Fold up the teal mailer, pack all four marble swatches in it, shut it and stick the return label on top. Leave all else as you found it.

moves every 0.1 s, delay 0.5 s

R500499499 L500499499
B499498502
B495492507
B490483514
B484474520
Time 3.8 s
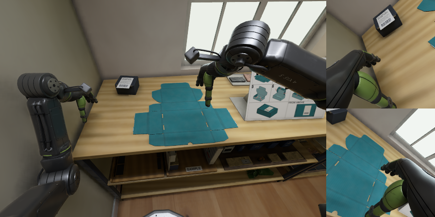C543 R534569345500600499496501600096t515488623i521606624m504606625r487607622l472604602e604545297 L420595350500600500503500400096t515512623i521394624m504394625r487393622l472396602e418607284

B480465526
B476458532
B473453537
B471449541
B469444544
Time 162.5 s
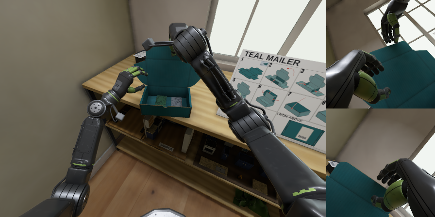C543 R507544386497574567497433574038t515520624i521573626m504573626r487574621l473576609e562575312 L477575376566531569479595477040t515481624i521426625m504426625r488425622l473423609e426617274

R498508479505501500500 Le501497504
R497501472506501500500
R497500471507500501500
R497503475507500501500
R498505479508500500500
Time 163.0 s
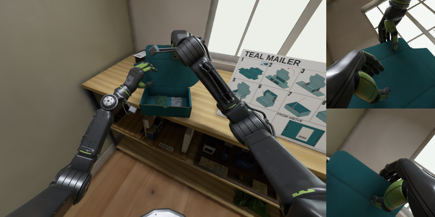C543 R510553394497574567497433574038t515520624i521573626m504573626r487574621l473576609e564578310 L488575384566531569479595477040t515481624i521426625m504426625r488425622l473423609e426611281

R498509483510500500500i500497499 L499500501l498499500
R498512485511500500500 L499500501r499498500
R499515488511500500500i500495499 L499502500
R500516491509500500500 L498504500l499499499
R500517495505500500500i500494500 L494508499r499497501
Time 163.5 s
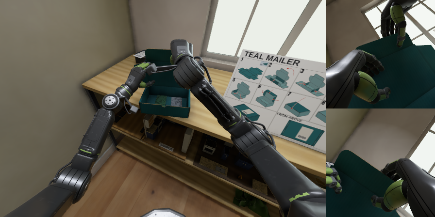C543 R508554381497565576498424565039t515520624i521575626m504573626r487574621l473576609e567587306 L488574384566531569479595478040t515481624i521426625m504426625r488426621l474424609e426611283

R500516497i500493500e505508493 L488510498t500506500i500493500m500493500r499490501l500493500
R500514502e505504496 L473511494t500518500i500482500m500482500r499478500l501486500
R501512507i500494500 L458508492t500521500i500480500m500481500r499475500l501484498
R502513513 L457494497497499503500t500515500i500486500m500486500r500483499
R502513516 L464480504493498506500r500487498l500494498
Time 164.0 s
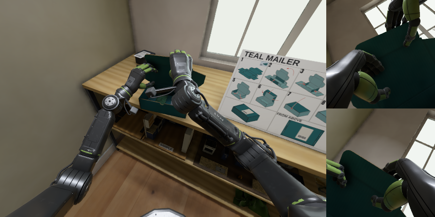C543 R508560375497550586498413550039t515520624i521576625m504573626r487574621l473576609e571597299 L487576385566531569479595478040t515481624i521426625m504426625r488427621l472423609e427612282

R503512517 L468472510491497508500r500491498
R502512516i500500499 L472474514490497509500r500501500e455456516
R502511516i500501500 L484480525490497509500r501507501e475456523
R503511516i500502500l500500499 L496487535490497508500
R503509513i500503500 L507493541490497508500r500504501
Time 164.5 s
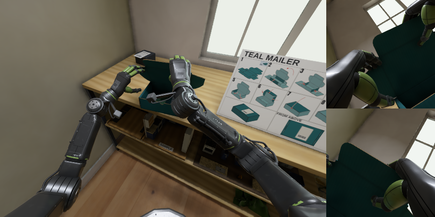C543 R508565378497549587498413549036t515520624i521570625m504573626r487574621l473576609e572600297 L470578383564535569476594474082t515502624i521404625m504405625r487401621l473407608e419613278

R503505506i500503500 L514497543491497508500
R500494487 L517498543492498507500
R499484471 L516499539493498506500
R499485475e502499500 L511498523496499504500
Rl500500501
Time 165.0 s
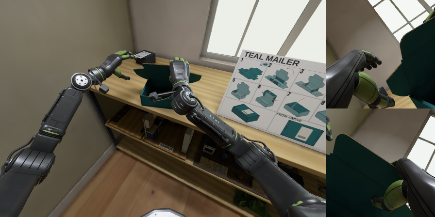C543 R509570386497550587498413550037t515520624i521571625m504573626r487574621l473576609e572600297 L461569399552559562463581455084t515503624i521404625m504404625r488402621l473403606e405588293

R500498498
L501500498500499500500
hold
hold
Ri500498500
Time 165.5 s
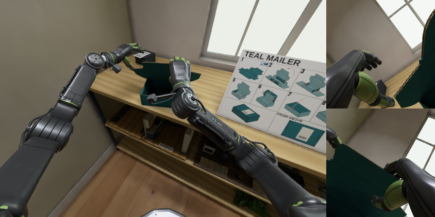C543 R508567378497550587498413550038t515520624i521574625m504573626r487574621l473576609e572600296 L466569414545569557457572446084t515503624i521404625m504404625r487403622l473403606e417575304

hold
R499498498 L502499498
R499498497 L502498497
hold
Ri499498500
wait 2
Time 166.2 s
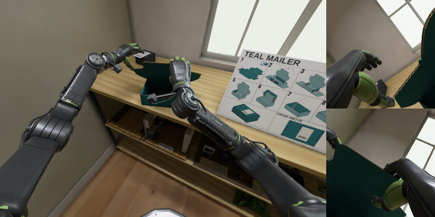C543 R508566378497550587498413550038t515520624i521574625m504573626r487574621l473576609e573600296 L466569414544569557457572445084t515503624i521404625m504404625r487403622l473403606e418575304

R500499498
R500499497 B501501498
R500499495500499500500i501498500 B503503496
R499499494 B505505494
R499499494500499500500 B507507493
R498499493500498500500i500499500 L500499499 B508508491
R498499491500498500500 B509509490
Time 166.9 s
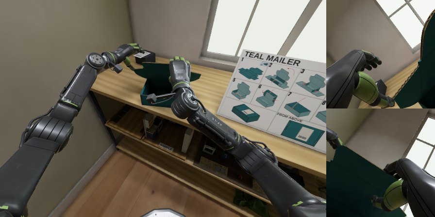C543 R508566377497550587498413550038t515520624i520573626m504573626r487574621l473576609e572600296 L467569414544569557457572445084t515503624i521404625m504404625r487403622l473403606e417575304

R499499490501498500500 B510510488
R499499489501497499500 B511510488
R498499489500497499500i500499499 B511510487
R499499489500497500500 B511511488
R500499489 B511511488
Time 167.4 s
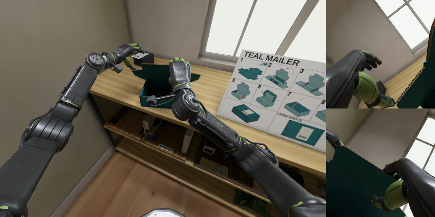C543 R507566374494550586497413550038t515520624i521573626m504573626r487574621l473576609e573601295 L467569414544569557457572445084t515503624i521404625m504404625r487403622l473403606e417575305

R499499490500498500500 B510510488
R499499491500498500500 B509509489
R500499491500498500500 B508508491
R500499492500498500500 B507506492
R500499494i500499500 B506505494
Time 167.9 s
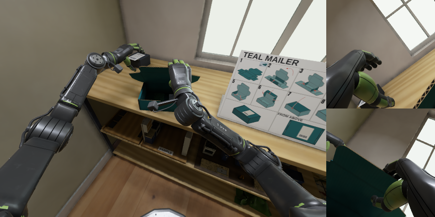C543 R506566370491550586494413549038t515520624i521573625m504573626r487574621l473576609e575602293 L467569414544569557457572445084t515503624i521404625m504404625r487403622l473403606e417575304

Re504498501 B504503496
B502502498
R501498498
hold
hold
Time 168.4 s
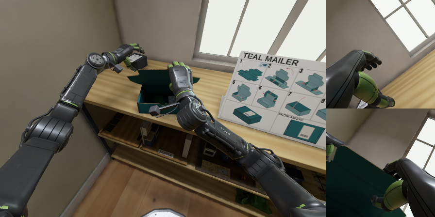C543 R506566365488550586493413549038t515520624i521573625m504573626r487574621l473576609e577602292 L467569414544569557457572445084t515503624i521404625m504404625r487403622l473403606e418575304

Ri500498500
hold
hold
R496495498495506500500t500504500i500499500m500494499r500495500l500496500 L493499497500498500500
R493492496490511500500i500501500 L486499496500496500500
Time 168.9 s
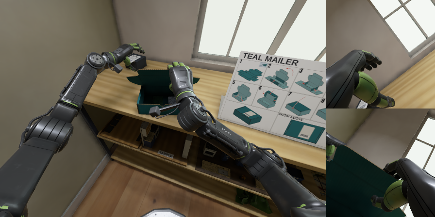C543 R506566365488550586492413550038t515520624i521574625m504573626r487574621l473576609e578602292 L467569414544569557457572446084t515503624i521404625m504404625r487403622l473403606e417575304

R493490495489508499500t500504500m500495500r500495500l500496500 L482499496500495500500
R497490496489503499500t500503500i500501500m500501500r500495500l500496500 L484499496500496500500
R501489499489501499500t500503500r500495500l500495500 L491499497
R502489502490500499500t500503500r501500500l500495500 L498498498500499500500
R501490504493500500500t500503500r500501500l500494500
R501491504495500500500t500503500l500494500
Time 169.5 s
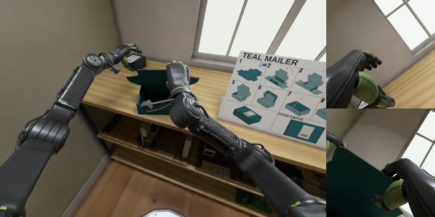C543 R504564364495558581497418558033t515523624i521573625m504569625r487570621l472572609e570601296 L463569413542569559460572444084t515503624i521404625m504404625r487403622l473403606e415576303

R500491504496500500500t500503500l500500499e498486509 L501499498
R500491505496500500500i500498500m500499500r500499500l500504500e501484509
R501492506t501510497i500493499m500496499r500498499e503485508
R501493507499500500500t502519493i500488497m500493498r501497499e504488506
R501494508t502524490i499486496m500492497r501496499l501498499e502492504
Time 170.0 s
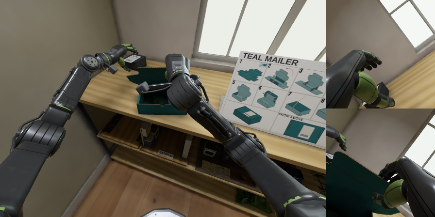C543 R504560365497572570497430571029t515528624i521574625m504571625r487568622l472564610e562593303 L459569413540569560461572442084t515503624i521404625m504404625r487403622l473403606e412577302

R501493509t502517493m500494498e500494503
R501491513t501509497i500493499m500496499r500498500e499494503
R501490517i500492499m500496500e498491504
R501491519i500491498r500499500
R501495519501500500500t501508497i500490497m500494499r500498500
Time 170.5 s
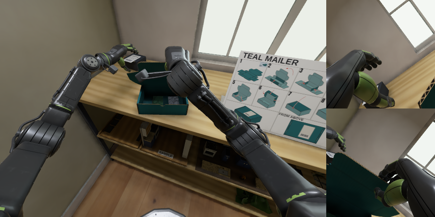C543 R504556368498575567497433574007t517543620i521565624m504565624r488566621l472568610e563587307 L459569413540569560461572442084t515503624i521404625m504404625r487403622l473403606e412577302

R501500517504500500500t501509497i500490497
R501505513508500501500t501509496
R502511508512500501500t501509496i499489496m500494498r500498499e505522489
R501516504513501500500i499488496m500493498
R501515503508501500500
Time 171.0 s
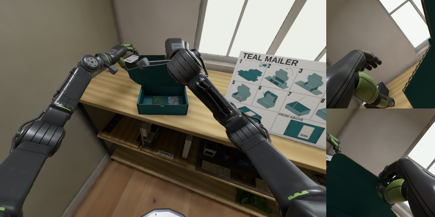C543 R504553377498574567497433574000t517550618i521562624m504562624r488563621l473566609e563583309 L459569413540569560461572442084t515503624i521404625m504404625r487403622l473403606e412577302

Ri500487496
Rt501509496i500488496r500498500l500499500
hold
hold
Rt501508497r500496499
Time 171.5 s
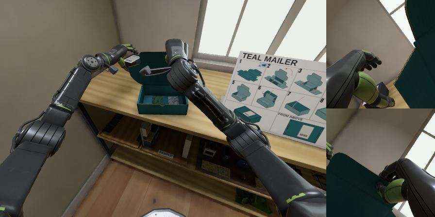C543 R504553383497560580497420560000t517551618i521563624m504562625r488563621l473568609e564588307 L459569413540569560461572443084t515503624i521404625m504404625r487403622l473403606e412577303

L500500501
L500500502
hold
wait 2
R501509509494500500500 L503497504497501499500
R502507516490500500500 L506495505495502497500
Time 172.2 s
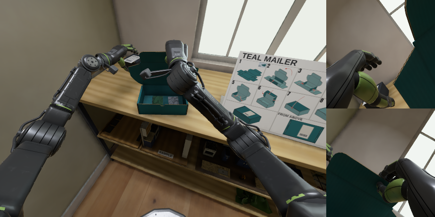C543 R504553383497559581497419559000t517552618i521564624m504562625r487564622l473570609e565589306 L459569414540569560461572443084t515503624i521404625m504404625r487403622l473403606e412577303

R502507519489501500500 L509497497494504497500
R502508517490501500500 L509503486494504497500
R502510510492501500500 L504502481494502495500
R501511505 L500501480495500493500
L498498481495496491500
L499499483495493491500
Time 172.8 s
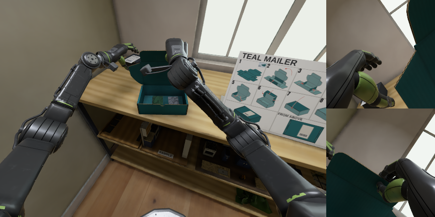C543 R504552386496563577497423563000t517552618i521564625m504562625r487564622l473570609e563587308 L461568415542570557462571441084t515503624i521404625m504404625r487403622l473403606e415574305

L501499489497495495500
Lt503501500
hold
Lt504501500
L501498498499499499500t505501500
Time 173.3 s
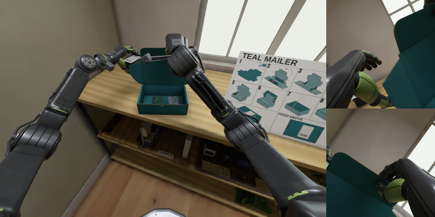C543 R504551389496569572498428569000t517552618i521564625m504563625r487564622l473570609e561583310 L462569404551571549471568432083t513502624i521404625m504404625r487403622l473403606e407580298

L503498491498493496500
L505498483498488493500t506501501e490514487
L507497480499486491500e497521487
L507496483499487491500
L510497488498490493500t505500500
L513499492497493496500
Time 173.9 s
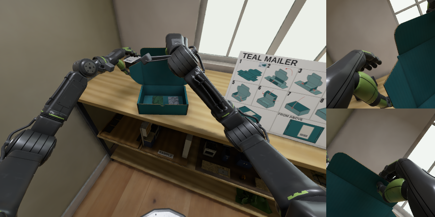C543 R504551389496569572498428569000t517552618i521564625m504563625r487564622l473570609e561583310 L462569402551570550477567430083t513502624i521404625m504404625r487403622l473403606e404582296

L515500495497495497500
L515500497498496497500
L514500499498497498500
L514500500498498498500
L514500501
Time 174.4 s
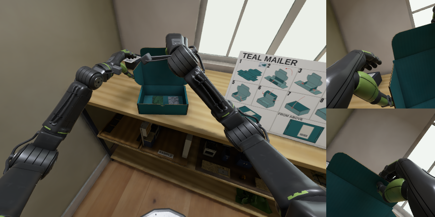C543 R504551389496569572498428569000t517552618i521564625m504563625r487564622l473570609e561583310 L464568395549564559501567426084t515502625i521404625m504404625r487403622l473403606e406591292

L511500502499499499500
L507500502499499499500t503500499
hold
hold
hold
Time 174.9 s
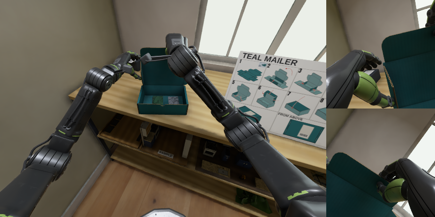C543 R504551389496569572498428569000t517552618i521564625m504563625r487564622l473570609e561583310 L471568393548564560509564424084t516503625i521404625m504404625r487403622l473403606e413595293

R501513501506501500500t501511494i499485495m501491496 L494498499503502501500
R501515501514502500500t502514492i499484495r501495499 L486496499506504502500t502499501
R501516500518502500500m501490496 L481496502505503501500
R502516500517501500500i499483494 L482497504t500499501
R502514501510500500500r500494498 L489498503
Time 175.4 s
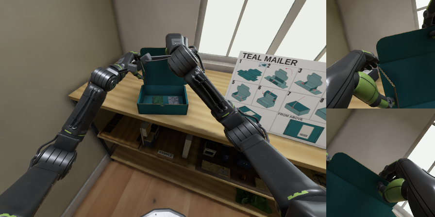C543 R504551389496569572498428569000t517552618i521564625m504563625r487564622l473570609e561583310 L473568394548564560510563423084t516503624i521404625m504404625r487403622l473403606e416595294

Rt502515492i499482494m500489496
R501509502 Lt499500500
Lt499500500
hold
hold
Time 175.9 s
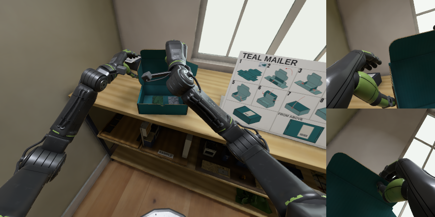C543 R504553389497547588498412547000t517553618i520564625m504563625r488564622l473570609e565593304 L466567394550561561506568427084t517503625i521404625m504404625r487403622l473403606e409593292

R502511498503501501500 L496499502503503504500
R501513493506502501500e504513491 L491498504505507507500t500501500
R501514493504502500500t503516491 L485497505504505505500
R501515495 L485498504
R501516497498500501500 L491499502
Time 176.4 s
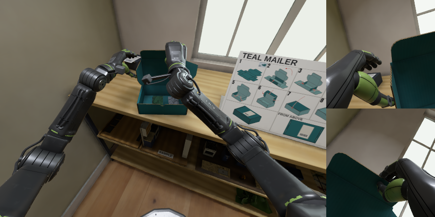C543 R504553389497546589498411546000t517553618i520564625m503563626r487564622l472570609e565593304 L465567394550561562506568427083t515502625i521404625m504404625r487403622l473403606e408593292

R502517498496500501500m501488495
R502517500
R501516501496501500500t502513492i500486495m501490496r501496499l500499500
R501512502t500506497i500496499m500497499r500499500
Rt500501499i500502500m500501500r500502500l500502500
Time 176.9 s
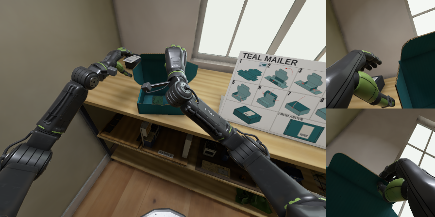C543 R504556385497539592498408539000t517553618i520564625m503563626r487564622l473568609e566597301 L459566396550561562497572431084t515503625i521404625m504404625r487403622l473403606e401588291

R501505500498500501500t500500499i500504500m500503500r500504500l500504500
Rt500497499i500505500m500504500r500505500l500506500
Rt499481503i500508500m500506499r500506500l500506500
Rt499479504i501508500m500505499r500507499l500501500
Rt499482504i501505500m500502499r500503499
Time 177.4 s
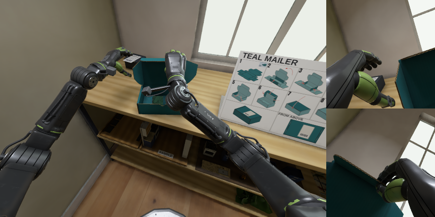C543 R504560385498542591498409542000t516549620i520564625m504564626r487564622l473567609e566598300 L459566396549561561497572430084t515503625i521404625m504404625r487403622l473403606e401588291

Rt499491502i501497500m500498500r500499500
Rt500495501i500494500r500497500
hold
R501499499
hold
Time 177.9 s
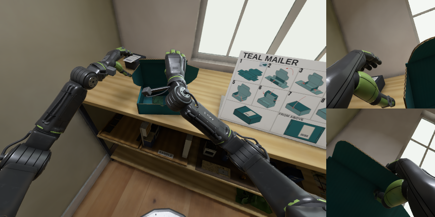C543 R504561384498544590499410544029t515530623i521575625m504572625r487573621l473573609e566599299 L459566396549562561497572430084t515503625i521404625m504404625r487403622l473403606e401588290

hold
L501499499
R502499499
L501499498
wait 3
R500492485493498500500t500492500i500507500m500507500r500506500l499507500 L500498495502501502500
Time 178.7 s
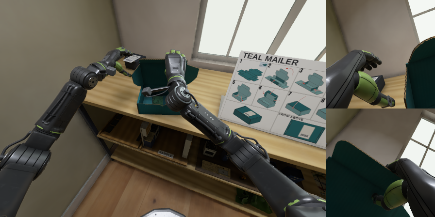C543 R504561384497544590499410544030t515525624i521570625m504570625r487570621l473572609e566599299 L459566396549561561497572430084t515503625i521404625m504404625r487403622l473403606e401588290

R500486472487495499500 L498498490503503504500
R499485467488495499500r500505500l500505500e504488507 L496498488504503505500
R499493469492498499500e501493504 L496498489504503504500
R500507469 L498499489504503504500
R500521469500500500500 L498500489503503504500
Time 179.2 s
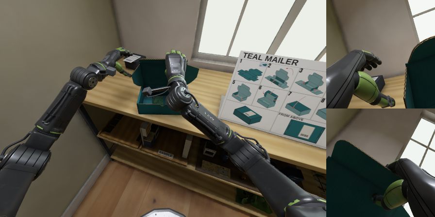C543 R504562384497545589499411545030t515525624i521570625m504570625r487571621l473572609e567599299 L459566396549561562497572431084t515503625i521404625m504404625r487403622l473403606e401588290

R500524475 L499499489503503504500
R500522484502500500500 L500499489504503504500
R500517493i500498501m501498500 L501499488504503504500
R501513501i500497501 L502499487503503504500
R501509507501500500500m501496499e504501497 L503498487504503504500
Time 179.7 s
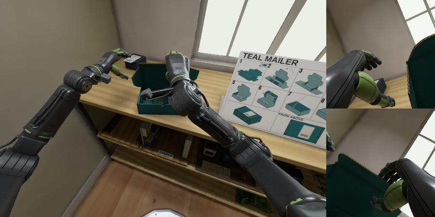C543 R503562365493557582495418557045t515517624i521577625m504577625r487577621l473579609e569599298 L457566390548561563487576437084t515503625i521404625m504404625r487403622l473403606e394587285

R501508512i501496499e504499499 L504498487504503504500
R501506518501500501500m500496499e502498501 L505499488504503505500
R501504522502500501500m500497500e501497503 L506499488503504505500
R502503522502500500500 L505499488503504504500
R502502522502500500500i499502501 L504498488504503503500
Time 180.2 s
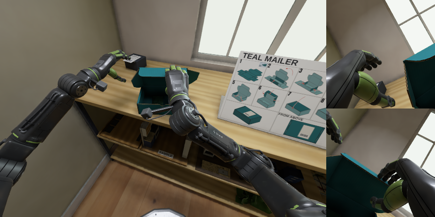C543 R503570363493555583495416555046t515517624i521577626m504578625r487577621l473579609e571605292 L457566384547560565478579443084t515503625i521404625m504404625r487403622l473403606e389585281

R502501522502500500500 L503499492
R502501522m499498501
R502502522501500501500 L502499499500500501500
R502502521i500500499
R502501513m500497500 L501499499
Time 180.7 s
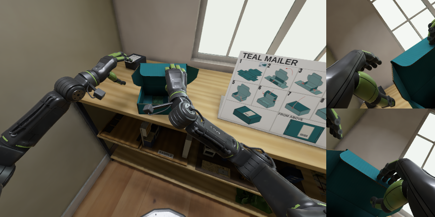C543 R504571373493551586496414551044t515517624i521575625m504576625r487577621l473579609e572604294 L459566378546559567468581451084t515503625i521404625m504404625r487403622l473403606e385583278

R502500505499500500500
hold
hold
R503497487497498500500t500494500i500506500m500503500r500506500l500506500e509496500
R504494473494495499500t500482500i500518500m500516500r500517500l499517498
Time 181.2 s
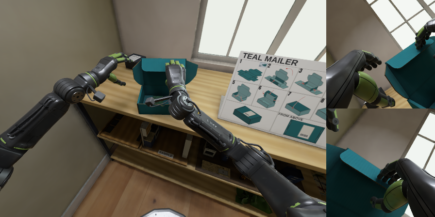C543 R504572382493549587496413549045t515517624i521576625m504577626r487577621l473579609e571602295 L459566377546559567467581451084t515503625i521404625m504404625r487403622l473403606e385584278

R505489469493494499500t500481500i500519500m500518500r500517500l499517497
R506486472492495499500t500487500m500519499r500513500l500510497
R513479482492494499500m500513498
R522476491492492499500m500507499 L503498499
R534482497493491498500m500498500 L515495495
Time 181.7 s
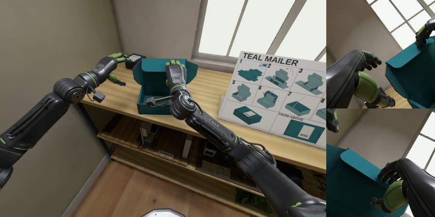C543 R504571377490553584493415553058t515510624i521584625m504583626r487584622l472587609e574601295 L459566377546559567467581451084t515503625i521404625m504404625r487403622l473403606e385583277

R544493500495492498500m500494501e550479484 L528492491499499500500
R549500506496493499500e551480477 L534491490499498501500
R548502511496493499500e546479475 L535492491499498501500
R545504515496493499500m500499500 L534495495499498501500
R541504520496493499500 L534498499
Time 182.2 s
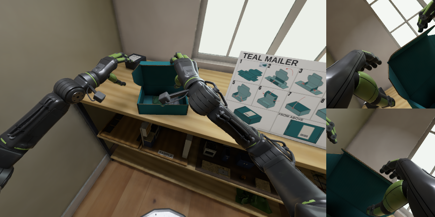C543 R511563368483564575485423562087t515497624i521596625m504603625r487597622l472597606e582595296 L460566377546559567467581451084t515503625i521404625m504404625r487403622l473403606e386584277

R531505530497494499500 L534501501500499500500
R520505540499495500500 L534503503499498500500
R507506545500496500500 L533504505499498501500e531506515
R499505544500497500500 L531503504e528503512
R495502527 L519501501500499500500e518502507
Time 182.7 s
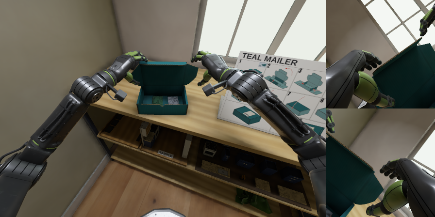C543 R535565374475570566475429566084t515497624i521596625m504597625r487597622l472597606e606584285 L477563373543561567468580449084t515503625i521404625m504404625r487403622l473403606e398592285

Le507501502
hold
hold
hold
R499500500
